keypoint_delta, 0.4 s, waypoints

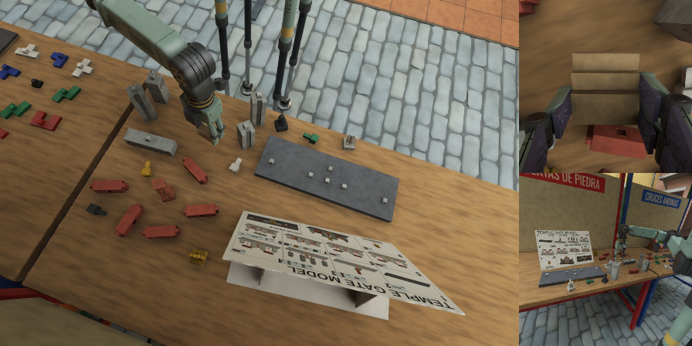R -112 670 388, 0 100 0, 82 0 -57, 53. Base. Camera 761, 4 93 36, 100 -5 0

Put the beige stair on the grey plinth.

R530443496507500496494499506
